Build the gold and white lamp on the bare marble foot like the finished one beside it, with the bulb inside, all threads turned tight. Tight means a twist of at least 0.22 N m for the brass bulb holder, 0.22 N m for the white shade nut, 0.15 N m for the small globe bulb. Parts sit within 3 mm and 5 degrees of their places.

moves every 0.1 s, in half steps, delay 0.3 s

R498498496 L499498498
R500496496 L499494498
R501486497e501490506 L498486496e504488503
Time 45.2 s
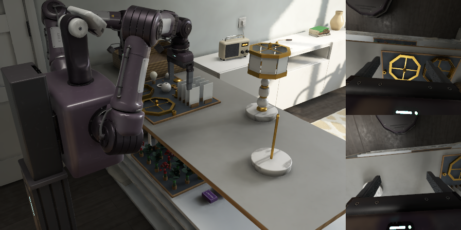C529 R509633556500600500444500583110e483556473 L451657632500600500444500583110e385575596

R499474498e503476505 L500474496e504476503
R498464496e503466505 L500464496e504464503
R500456496e500462504 L498456496e505458502
R500448496e497460504 L499446498e506454499
R498450496e497460504 L499448498e506456499
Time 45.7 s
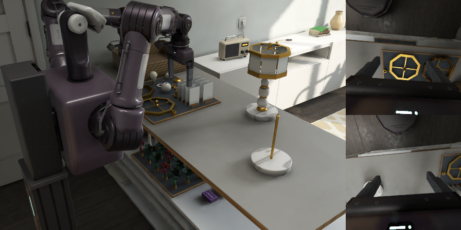C529 R509629556500600500444500583110e483553473 L451653632500600500444500583110e385572596

R499456498e500462504 L501454497e505458502
R501460497e503462505 L500458496e505460502
R501460497e503462505 L498460496e505460502
R498462496e503462505 L498462496e504460503
R498460496e503462505 L499460498e504460503
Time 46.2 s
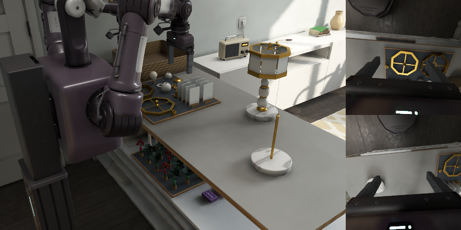C529 R509616556500600500444500583110e483542473 L451640632500600500444500583110e385560596

R500458496e500462504 L499458498e505460502
R500458496e500462504 L500456496e505460502
R500460496e501462506 L500458496e505460502
R498462496e503462505 L500460496e504462503
R499460498e503462505 L499460498e504462503
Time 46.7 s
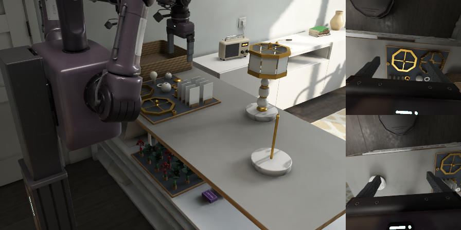C529 R510604556500600500444500583110e483531473 L451629632500600500444500583110e385549596

R499458498e501462506 L499458498e505460502
R500458496e501462506 L498458496e505460502
R500462496e503462505 L500460496e504460503
R498468496e506462506 L500468496e505464504
R498480496e506472506 L498480496e504474507
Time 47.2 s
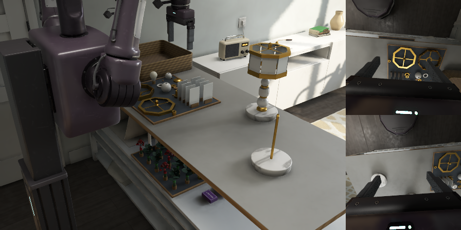C529 R509593556500600500444500583110e483519473 L451618632500600500444500583110e385538596

L499492498
hold
hold
hold
R500496496
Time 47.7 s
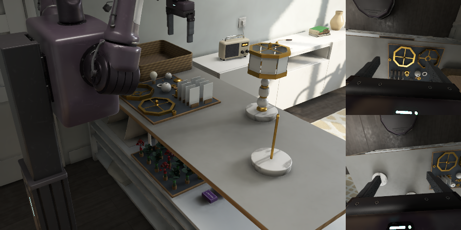C529 R509588556500600500444500583110e483511473 L451613632500600500444500583110e385530596

R501498493
R505502484500502500500 L498496496
R512510468500504500500
R525522441500512500500
R534534416502520499500
R542542400502528499500e537500434
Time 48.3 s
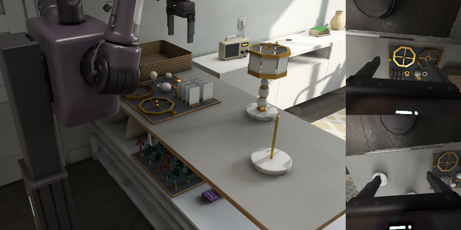C529 R510588555500600500445500583110e484511472 L451613632500600500444500583110e385530596

R544544392500534500500e562512430
R543548390500536500500e580526425
R544550392500538500500e586540420
R543550390498542501500e584554416
R540548390498540501500e578568413
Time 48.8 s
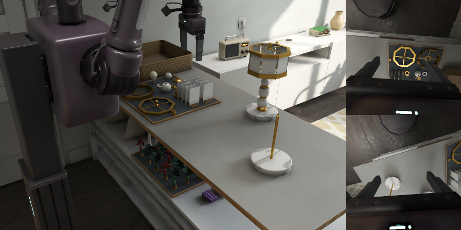C529 R520598532500600500464500593110e493511455 L451612632500600500444500583110e385530596

R541546391497536499500e572580411
R541544394497534499500e553580417
R536538406500528500500
R531532422500520500500
R522522445497512499500
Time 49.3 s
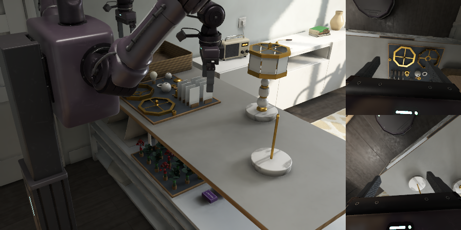C529 R532612503500600501500499600110e515527429 L451612632500600500444500583110e385530596

R512514464497508499500
R505504484
R502500495
hold
hold
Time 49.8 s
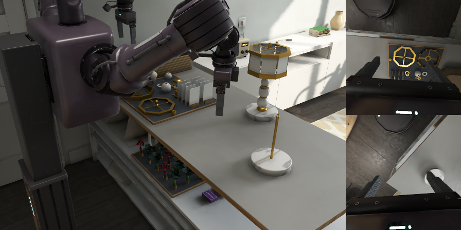C529 R539620484499600500517500599110e518540414 L451612632500600500444500583110e385530596

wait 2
R496498497
hold
R498498496
R498498496
hold
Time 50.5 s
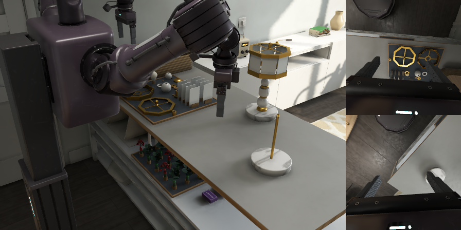C529 R540620484500600500518500598110e517540413 L451612632500600500444500583110e385530596

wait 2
L496498502502502499500
L490496507504506498500
L485492515504510500500
L479490520506512499500
L472488529508516498500
L466486534509520500500
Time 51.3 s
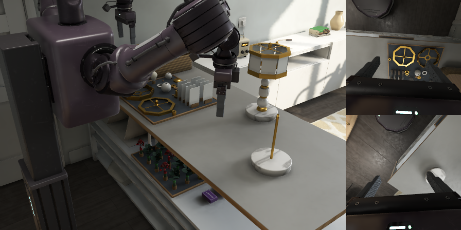C529 R540620484500600500518500598110e517540413 L450612633500600501446499584110e384531596

L462484539511524499500
L455484543513526500500
L447484545514528501500
L439482547514532504500
L433482548514534506500
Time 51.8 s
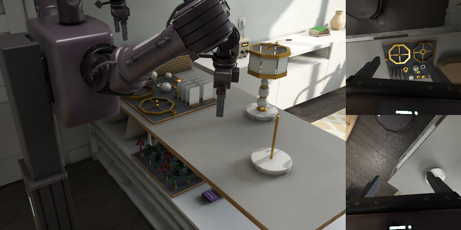C529 R540620484500600500518500598110e517540413 L443609642502600508461493592110e379530593

L427484546515536508500e464508483
L422488544515538508500e460514485
L416492543515538510500e461514482
L410494539514538513500e463514481
L407500534513540516500e462518480
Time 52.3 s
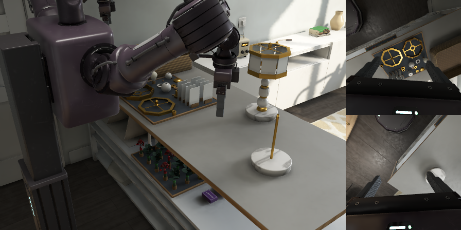C529 R540620484500600500518500598110e517540413 L425605656503598521492479598110e370531588

L408506527513540516500e462522480
L408510523509540518500e463524481
L407516518509542520500e464526483
L410524514507542521500e465528485
L413528508504540520500e467530486
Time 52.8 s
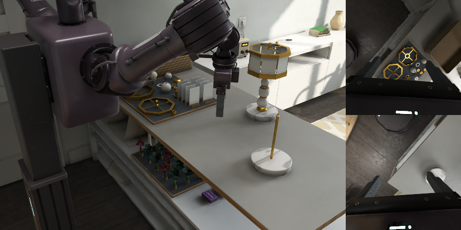C529 R539620484500600500518500598110e517540413 L401605666502595532531469590110e358536582

L420532502501538520500e470532487
L427536499501538520500e473534487
L432538496501536518500e475532488
L439540492499536519500e476532490
L445540491498534517500e480530493
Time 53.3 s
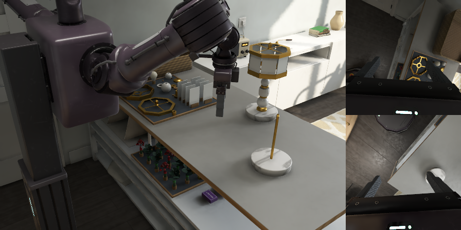C529 R539620484500600500518500598110e517540413 L376612670498593536568475569110e348544577

L453540489497530515500e483530493
L459538488497528515500e486528494
L467534488498526513500e488524495
L472530490497522511500e490522499
L476526490498518508500e493518499
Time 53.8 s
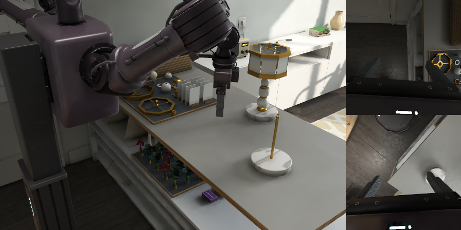C529 R539620484500600500518500598110e517540413 L360624669495593536590489542110e341553574

L484520491498514505500e495514498
L489514492498510505500e496512502
L492508493497508504500
hold
hold
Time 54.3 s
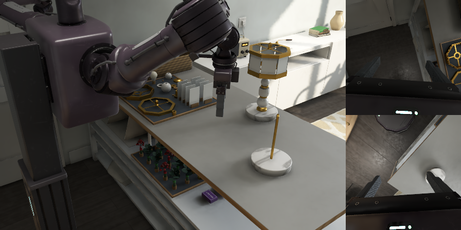C529 R539620484500600500518500598110e517540413 L353633667493594534597498524110e339559572

hold
hold
hold
L499496494
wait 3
B500501498
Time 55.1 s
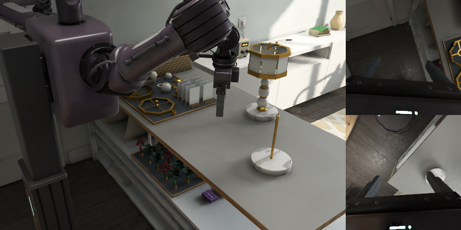C529 R539620484500600500518500598110e517540413 L352634666493594533598500520110e338559572

B500504491
B500510480
B500515469
B501519460
B501523452
B501527444
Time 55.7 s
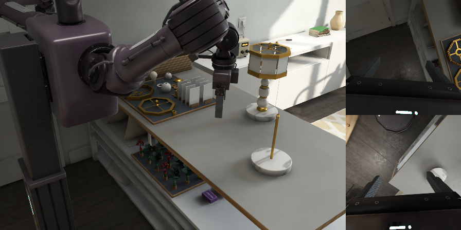C529 R538620481500600500520500598110e514540412 L356633669494594534599500517110e340559576

B502530437
B503532431
B502535427
B502536425
B503536423
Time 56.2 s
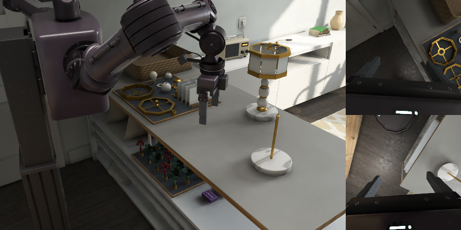C529 R528620471500600500539500592110e491540407 L386634691501594534600500498110e352559603

B503536422
B503536424
B502535427
B502533431
B502531435
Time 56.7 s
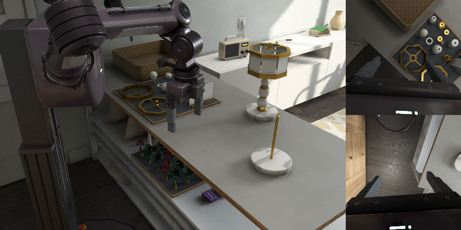C529 R510620459500600500564500577110e456540409 L438634711510594532595500469110e380559636

B502527442
B501523450
B500520459
B500516468
B500510477
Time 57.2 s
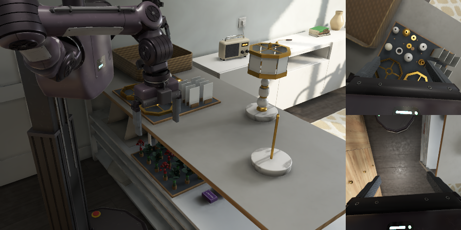C529 R492620453500600500582500557110e426540418 L488634715518594528584500445110e412559658

B500505488
hold
hold
hold
hold
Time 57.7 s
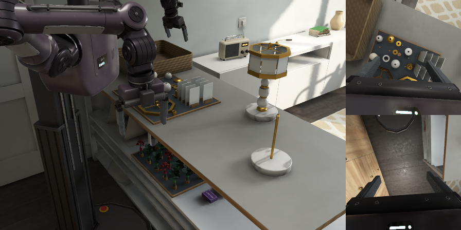C529 R483620452500600500588500548110e414540425 L509634713521594526577500436110e427559664

hold
L503514510
L509530520504498500500
L515558537514494504500
L520584555522492506481
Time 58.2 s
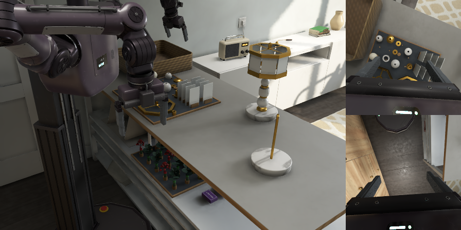C529 R483620452500600500588500548110e415540425 L508634712521594526577500436110e427559664

L520602567530490509500
L516608571533488507460
L506612570530488497460
L493612567525488487460
L482612564514488476500e548546504
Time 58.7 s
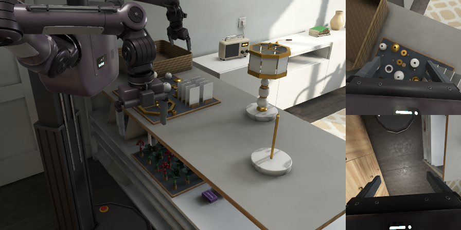C529 R483620452500600500588500548110e415540425 L513653725515590541580513442110e439564668

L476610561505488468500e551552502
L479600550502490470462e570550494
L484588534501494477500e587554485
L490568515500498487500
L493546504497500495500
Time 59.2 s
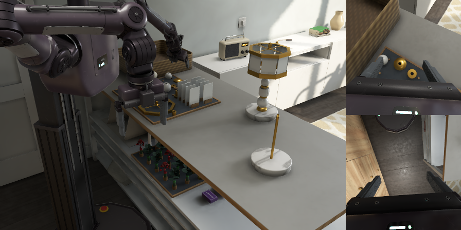C529 R483620452500600500588500548110e414540425 L511685744520579558588510455087e456576669

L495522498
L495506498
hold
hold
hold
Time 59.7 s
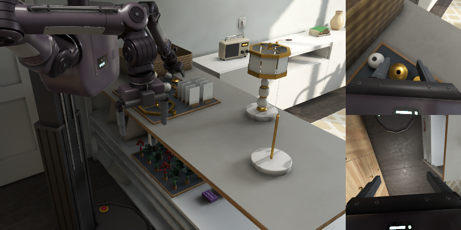C529 R484620452500600500588500548110e414540425 L510701749528577558590500457063e471588666

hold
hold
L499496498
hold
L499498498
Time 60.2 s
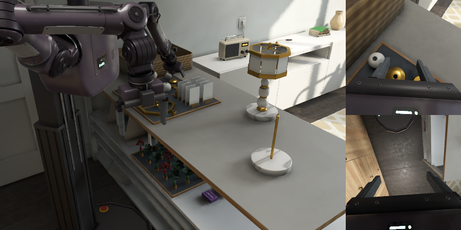C529 R483620452500600500588500548110e415540425 L509702749528577558590500457063e471588666

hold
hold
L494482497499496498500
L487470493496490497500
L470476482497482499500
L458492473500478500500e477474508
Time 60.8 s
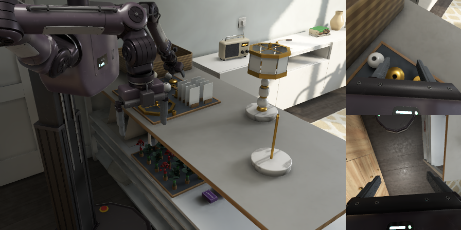C529 R483620452500600500588500548110e414540425 L510701748527577558590500457063e471588666

L468510479503482501500
L485524490503488501500
L495520496
hold
L496496500
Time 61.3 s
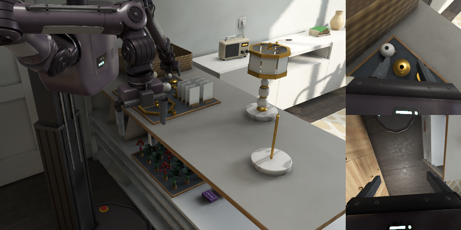C529 R483620452500600500588500548110e415540425 L502699744519577561596499472063e465581668

hold
hold
hold
L500516500
L498532501
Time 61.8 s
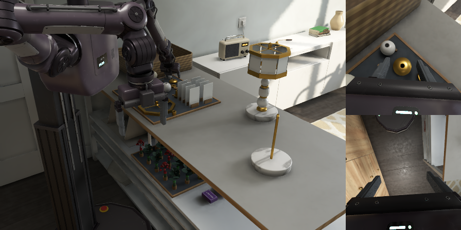C529 R483620452500600500588500548110e415540425 L502701744518577562596500473063e467583667

L498534501e525538487
L497526499e514532492
L495512498e505518497
L499500498502500499460
L497498499500500500460
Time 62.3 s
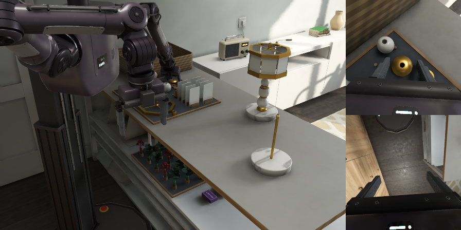C529 R484620452500600500588500548110e415540425 L502708744517577562596500473063e472589665

L499498498500500500460
hold
hold
L500498500500500500460
L498498501500500500490
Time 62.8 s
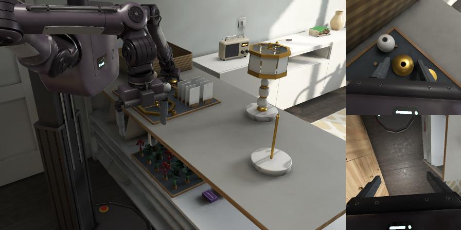C529 R483620452500600500588500548110e415540425 L502709744517576562596500473063e473591665

L497498499500500500490
L497496499500500500490
L497482499
L499466494
L510452472
L523444446
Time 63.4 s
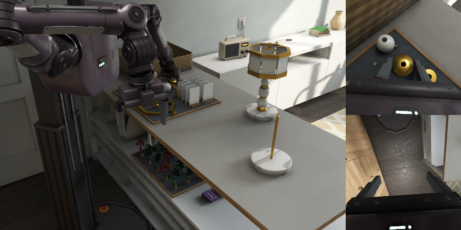C529 R483620452500600500588500548110e415540425 L502709744517577562596500473050e473591665

L535438422500506500500
L546434405500512500500
L551432397500516500500
L552434395500520500500
L551440393500524500500
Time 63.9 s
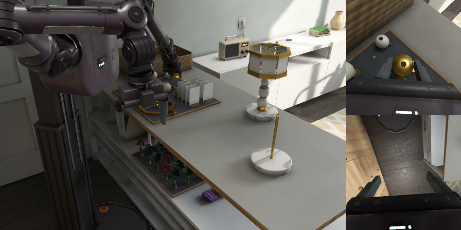C529 R483620452500600500588500548110e414540425 L507696733518577562596500471050e462577668

L551444393498526501500
L552446390498526501500
L553450387498526501500
L555456386498528501500e501508502
L556462384500530500500e508516502
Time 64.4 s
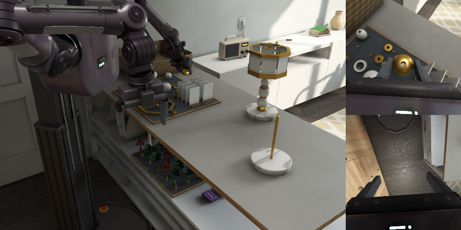C529 R483620452500600500588500548110e415540425 L522679704530577557588501453050e451566668

L556468381500532500500e520522503
L555474379498532501500
L554480378498532501500
L552484377500534500500
L551484375499534498500
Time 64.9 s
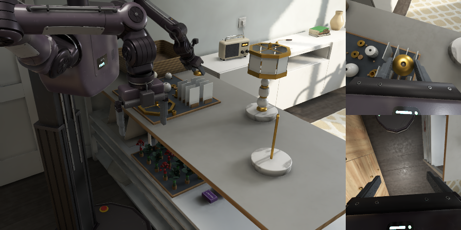C529 R483620452500600500588500548110e415540425 L538668672543578546571501430050e452568669

L550484373497534499500
L548482374499534498500
L546482375499534498500
L545480373499534498500
L544476374499532498500
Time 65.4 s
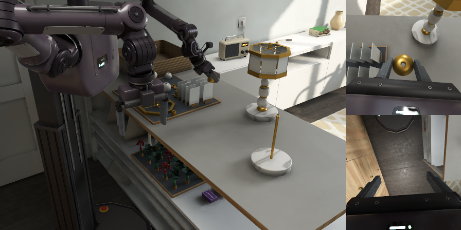C529 R483620452500600500588500548110e415540425 L553663638555578529545501411050e465577668

L544474374499530498500
L544474374499530498500e576532452
L541474373501530497500e576528443
L542472375501528497500
L538474377499526498500
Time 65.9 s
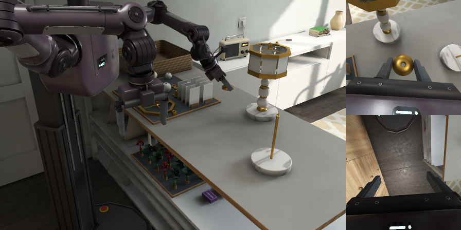C529 R483620452500600500588500548110e414540425 L567658603562578510515500401050e484589660

L537474380499524498500
L536476390499522498500
L531478402499518498500
L526482413499514498500
L523486424499512498500
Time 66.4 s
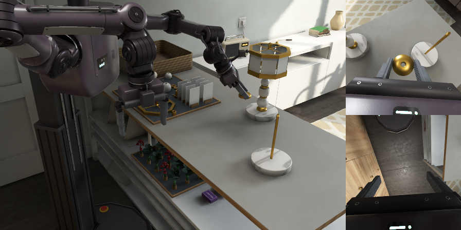C529 R483620452500600500588500548110e414540425 L579651568563577493489500401050e504596642

L517490439500510500500
L515492451500506500500
L511498465499504498500
L506502478
L501500490
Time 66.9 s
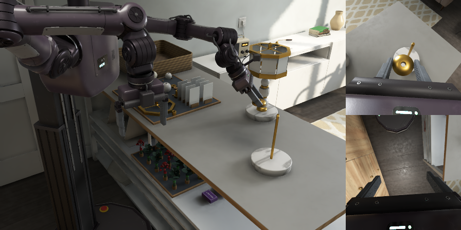C529 R483620451500600500588500548110e414540425 L587647545562577484476500403050e514597625

hold
hold
hold
hold
L497498504
hold
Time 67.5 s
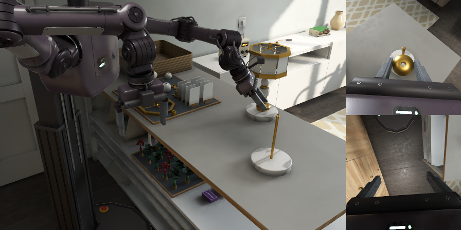C529 R483620451500600500588500548110e414540425 L589648539562576483474500403050e516597620

L497498504
hold
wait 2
L513500495
L533500489
L551500481
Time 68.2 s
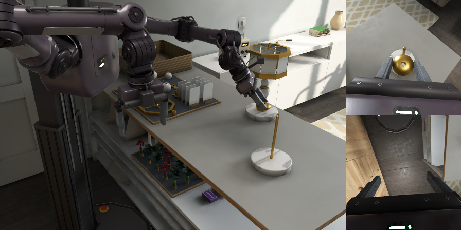C529 R483620451500600500588500548110e414540425 L589648539562576483474500403050e515597621

L559504479
L543510486
L518512495
L503506501
L496500502500500500500
